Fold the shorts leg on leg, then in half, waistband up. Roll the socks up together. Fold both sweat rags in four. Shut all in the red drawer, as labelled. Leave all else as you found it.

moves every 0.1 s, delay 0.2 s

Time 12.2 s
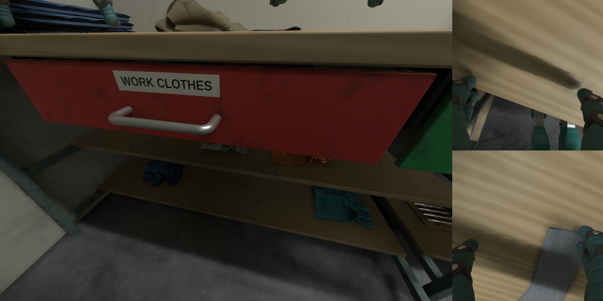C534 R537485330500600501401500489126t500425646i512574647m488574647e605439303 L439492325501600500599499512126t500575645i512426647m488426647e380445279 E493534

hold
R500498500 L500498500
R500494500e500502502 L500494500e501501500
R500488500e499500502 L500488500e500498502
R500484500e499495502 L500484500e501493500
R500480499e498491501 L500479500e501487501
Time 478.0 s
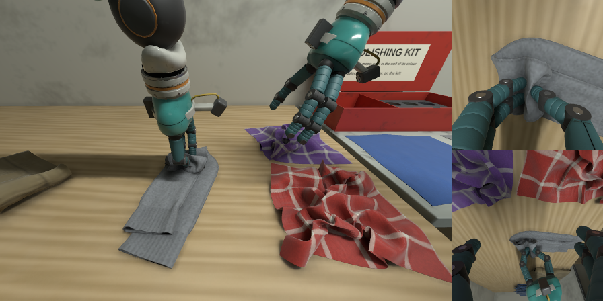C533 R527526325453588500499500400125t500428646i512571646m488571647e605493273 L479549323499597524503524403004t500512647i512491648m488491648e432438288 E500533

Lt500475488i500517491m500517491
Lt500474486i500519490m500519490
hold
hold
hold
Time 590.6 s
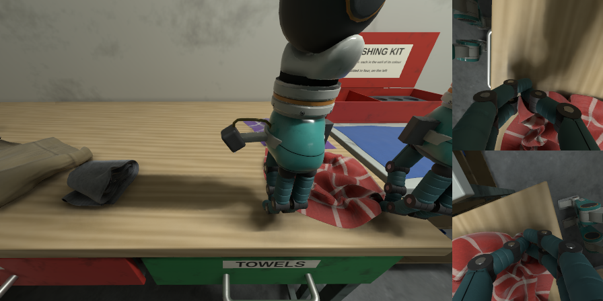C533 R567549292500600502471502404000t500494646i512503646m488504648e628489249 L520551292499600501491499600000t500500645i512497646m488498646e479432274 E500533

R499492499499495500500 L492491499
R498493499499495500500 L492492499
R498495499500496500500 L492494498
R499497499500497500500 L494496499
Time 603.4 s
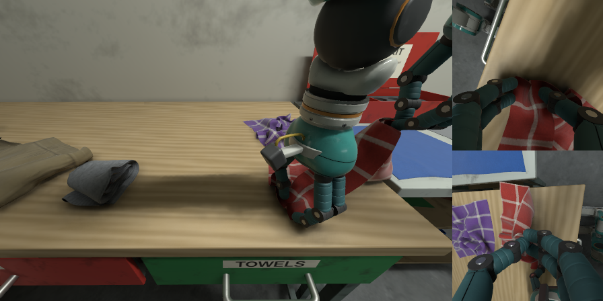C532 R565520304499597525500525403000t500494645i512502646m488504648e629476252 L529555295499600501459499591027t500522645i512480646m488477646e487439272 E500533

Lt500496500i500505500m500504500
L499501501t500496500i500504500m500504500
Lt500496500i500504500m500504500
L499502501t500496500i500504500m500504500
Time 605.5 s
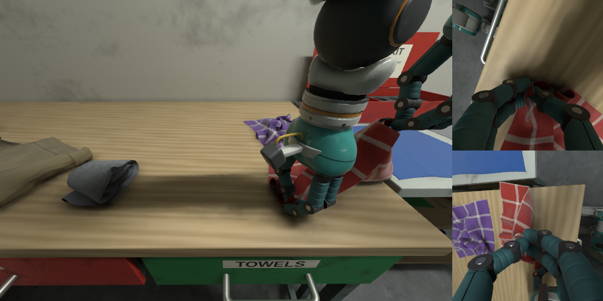C532 R565520304499597525500525403000t500494645i512502646m488504648e629476252 L529555295499600501459498591000t500507645i512497647m488496646e487438272 E500533

hold
L500502500
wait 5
R500499500 L498497500
R499498500 L496490499
R499495501 L494481500
R498494500 L492477500
R497494500 L490476500500501500500
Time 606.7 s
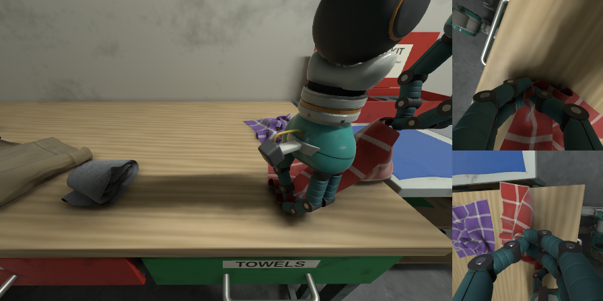C533 R565520304499597525500525403000t500494645i512502646m488504648e629475252 L528553295499600501459498591000t500507645i512497647m488496646e486436272 E500533

R496494500 L488477500500502500500
R495494500 L486478501501503500500
R494494500 L485480502503505501500
R493494499 L483481502503506501500
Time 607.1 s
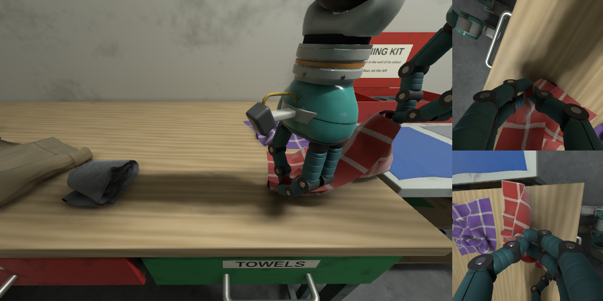C532 R563517304499597525500525403000t500494645i512502646m488504648e628475254 L523541295499600502461498592000t500507645i512497647m488496646e480425270 E500533

R492494499 L482482503502506501500
R490494499 L481482505502506501500
R489494500500500499500 L480483506503506501500
R489493499 L479483506503506501500
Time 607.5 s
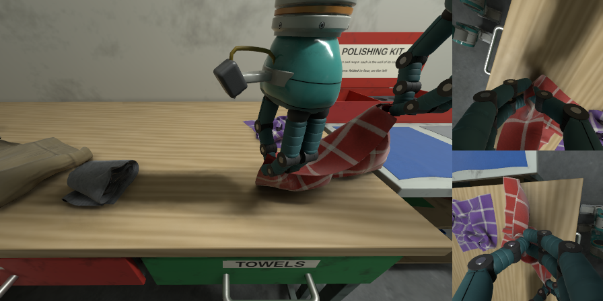C532 R560514303499597525500525403000t500494645i512502646m488504648e626474256 L517534296499600506468494595000t500507645i512497647m488496646e476418268 E500533

R488493499 L478483505503506502500
R487493499 L478483504503506502500
R487493499 L479483504503506501500
R488492499e492492510 L480483503502505501500e477486495
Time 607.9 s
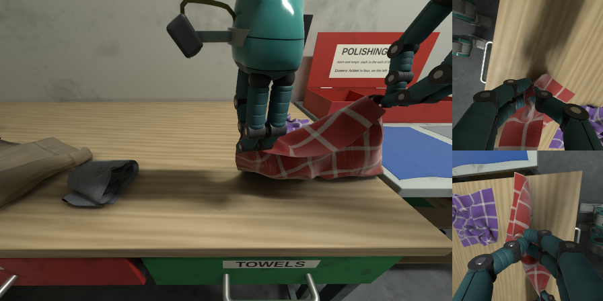C533 R556511303500597526500526403000t500494645i512502646m488504648e622474261 L508526299498599511477489597000t500507645i512497647m488496646e469411265 E500533

R487491499e493486509 L481482501502505501500e473488497
R487491498e492487509 L481481500503505501500e471489497
R488491497e492487508 L481481500503503500500e470489496
R488490496e492484508 L482482498502502500500e469491496
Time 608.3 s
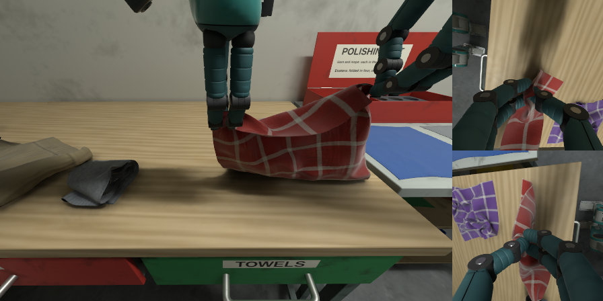C533 R550508303500597526500526403000t500494645i512502646m488504648e618471265 L499519300498599515486485598000t500507645i512497647m488496646e459404263 E500533

R486489496e491486509 L483481497502503500500e468493495
R486488495 L482481497502503501500e469494494
R486488495e489487509 L482481497501503501500e467496494
R486487494e489482507 L483481496501503500500e466497493
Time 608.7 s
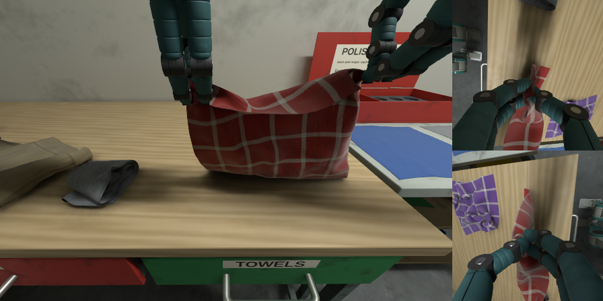C533 R544503301500597526500526403000t500494645i512502646m488504648e615465269 L491510299499598519491481598000t500507645i512497647m488496646e445400261 E500533

R485485494e488482507 L483479496502502500500e465498491
R484487492e487483508 L482481494502502500500t500480489e465501492
R484487492e487480507 L483481494502503500500e465502491
R484485492e486481507 L483479493502503501500e467503490
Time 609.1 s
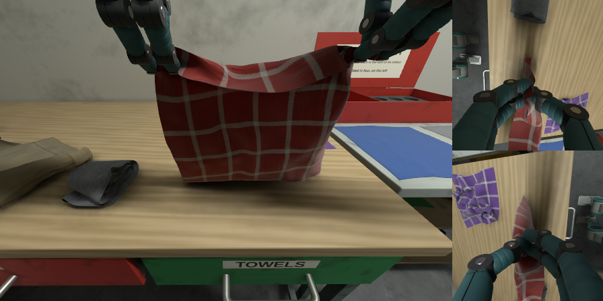C533 R537497298500597526500526403000t500494645i512502646m488504648e608457274 L482500297499598522495478597000t500507645i512497647m488496646e427399257 E500533

R485485492e485487507 L484480493502502501500e468505490
R488488493e488489506 L487485494502502500500e474505493
R491491496e491488503 L491489496501502500500e482503494
R495496498e495493501 L495495497
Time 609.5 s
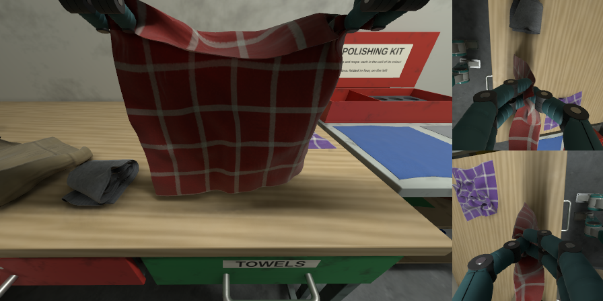C532 R531491295500597526500526403000t500494645i512502646m488504648e604451276 L476493295500597525499475597000t500507645i512497647m488496646e416400254 E500533

hold
hold
hold
hold
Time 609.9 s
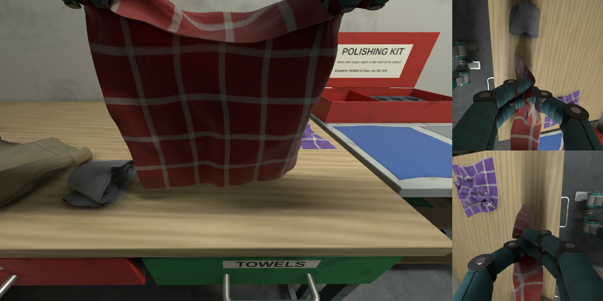C533 R528489294500597526500526403000t500494645i512502646m488504648e602448277 L473489294500597526500474597000t500507645i512497647m488496646e411401251 E500533

hold
hold
hold
hold
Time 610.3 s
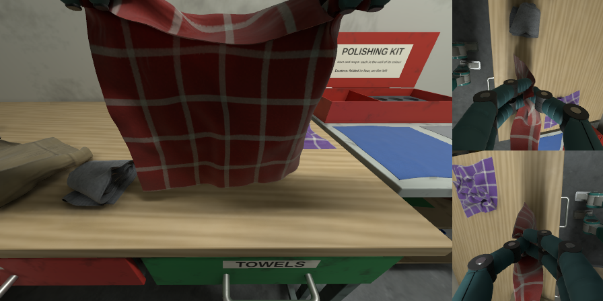C533 R528489294500597526500526403000t500494645i512502646m488504648e601448277 L473490294500597526500474597000t500507645i512497647m488496646e411401252 E500533

hold
hold
hold
hold
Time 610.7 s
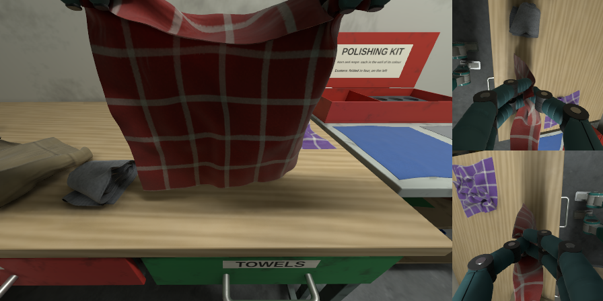C533 R528489294500597526500526403000t500494645i512502646m488504648e601448277 L473490294500597526500474597000t500507645i512497647m488496646e411401252 E500533

hold
hold
hold
hold
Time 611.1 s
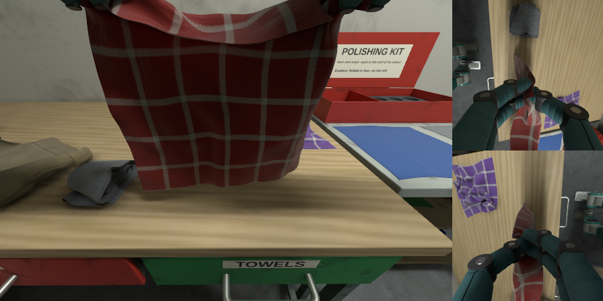C533 R528489294500597526500526403000t500494645i512502646m488504648e602448277 L473490294500597526500474597000t500507645i512497647m488496646e411401252 E500533

hold
R500500499501503500500
R501501498501506499500 L499500499501499500500
R501502497501509499500 L499501498502498500500e498501500
R501502496501511500500e496490500 L499502497502497500500e497502503
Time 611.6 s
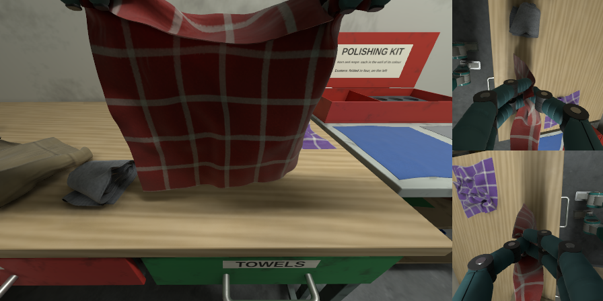C533 R529489294500597526498526404000t500494645i512502646m488504648e601448277 L473490294500597526500474597000t500507645i512497647m488496646e411401252 E500533

R501502495501513500500e497484498 L499502496e496503504
R501502495501513499500e495487499 L499501496501498500500e496503502
R501502495501513499500 L499501497501497500500
R501503495501513500500i500484492 L499502497501497500500
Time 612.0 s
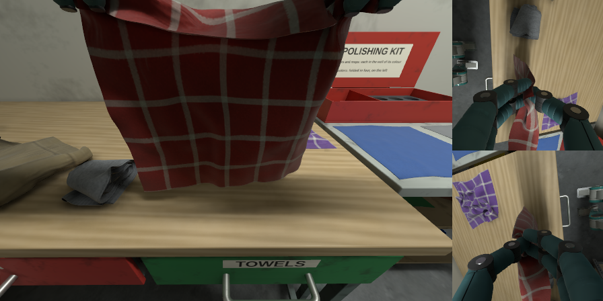C533 R529490292506596527481528406000t500494645i512502646m488504648e599442277 L473490292499596528497472596000t500507645i512497647m488496646e410402252 E500533

R501503496502513500500 L499502497502498500500
R501502496502512499500e494492501 L499502497502498500500
R501501496501510499500e495487498 L499501497501498500500
R500501497500507500500e497488497 L499501497
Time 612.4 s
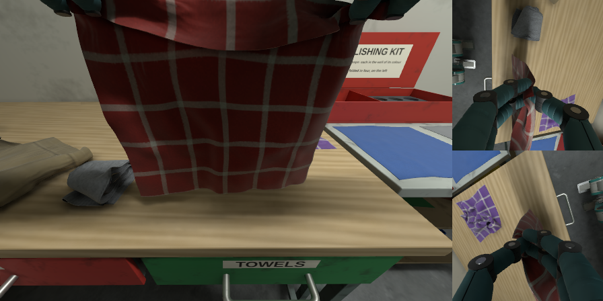C533 R530491290511595528465530411000t500494645i512502646m488504647e597442277 L472491291498595530494470595000t500507645i512497647m488496646e410402252 E500533

R500501499500504500500
hold
hold
hold
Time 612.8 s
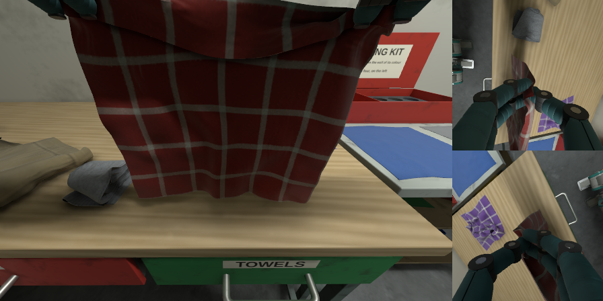C534 R530497289515595527455531416000t500494645i512502646m488504647e596443276 L472497290498595531492469595000t500507645i512497647m488496646e410407252 E500533

hold
hold
hold
hold
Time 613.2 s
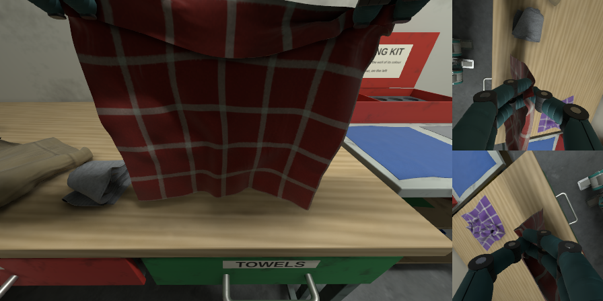C533 R530492289515595527456531416000t500494645i512502646m488504647e596438277 L472492290497595531492469595000t500507645i512497647m488496646e410402251 E500533

hold
hold
hold
hold
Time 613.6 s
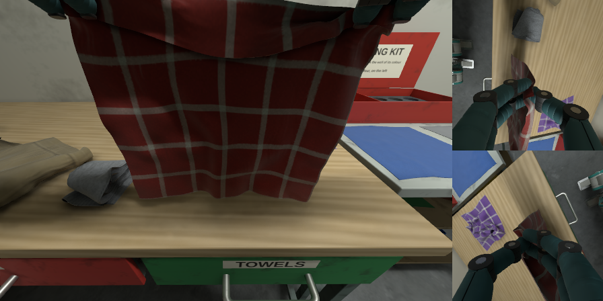C533 R530492289515595527456531416000t500494645i512502646m488504647e596438277 L472492290497595531492469595000t500507645i512497647m488496646e410402251 E500533

hold
hold
hold
hold
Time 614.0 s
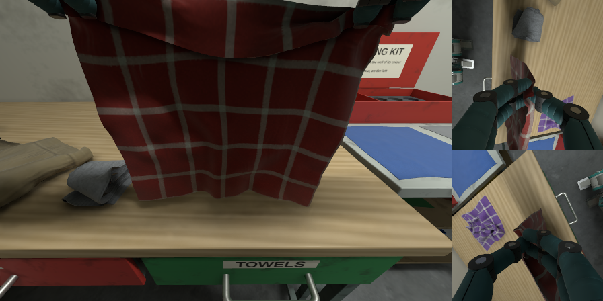C533 R530492289515595527456531416000t500494645i512502646m488504647e596438277 L472492290497595531492469595000t500507645i512497647m488496646e410402251 E500533

hold
L500501501
R500503503500499500500 L500504502
R500507506 L500507504500499500500
R500512509500498500500 L501511507
R500514512500497501500 L501514510501500500500
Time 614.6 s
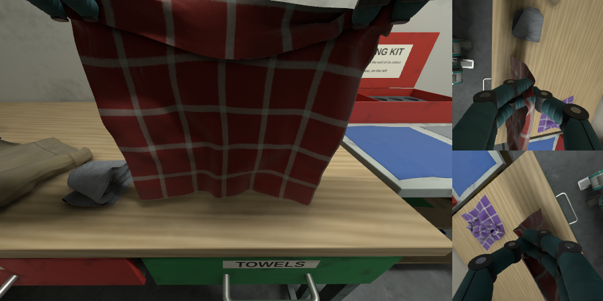C534 R530497289515595528456531416000t500494645i512502646m488504647e596443277 L472498290498595531492469595000t500507645i512497647m488496646e410407252 E500533

R500515514500497501500 L500515512
R500514515499497500500 L500514513500500500500
R500513515499498500500 L500513514499500500500
R500513515499498501500 L500513515498500500500
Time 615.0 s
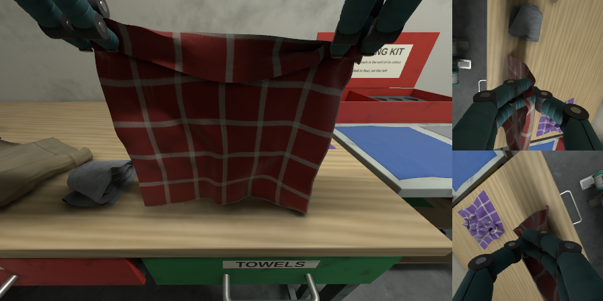C533 R530498294513595528459531414000t500494645i512502646m488504647e597442278 L472498294497595531492469595000t500507645i512497647m488496646e413404256 E500533

R500513516 L500512516
R500513516499499501500 L500512516499500500500
R500512516499499501500 L500512517499500500500
R500512516499498501500 L499512517
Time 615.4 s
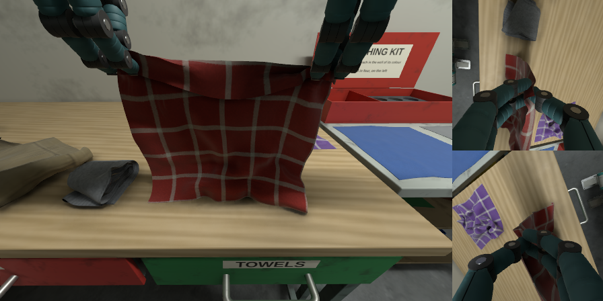C533 R530504301512596526462529412000t500494645i512502646m488504647e597447279 L472504301497596529491471595000t500507645i512497647m488496646e414408261 E500533

R500512516 L499512517499500499500
R500513516499499500500 L500512517e506509510
R500513516498498500500 L500513516498500500500
R501513516498497501500 L500513516498501500500
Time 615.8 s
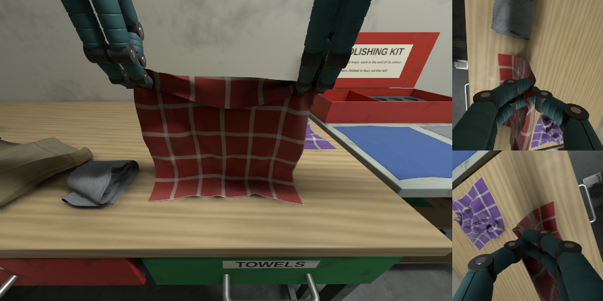C533 R530509308510596525463527411000t500494645i512502646m488504647e597451280 L472509308498596527491473596000t500507645i512497647m488496646e416413266 E500533

R500512516499496501500 L500512516498501500500
R500513516498496501500 L500513515497501500500
R500513516498497501500 L500513515497501500500
R500513515498497501500 L499513516498501500500
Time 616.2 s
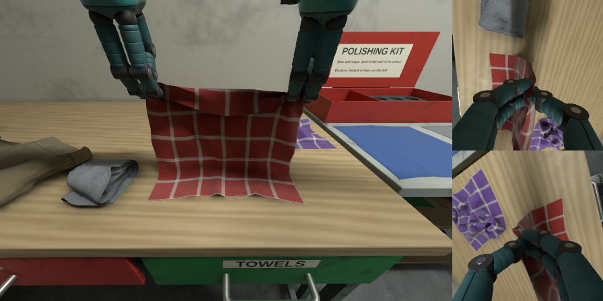C533 R530514315508597522467524409000t500494645i512502646m488504647e596455281 L472514315498597524492476597000t500507645i512497647m488496646e418417271 E500533

R500513515498496501500e496505502 L499513516498501500500
R500513516498496501500 L500513516498501499500
R500513515498496501500 L500513516498501499500
R500514515498496501500 L500513515498501500500
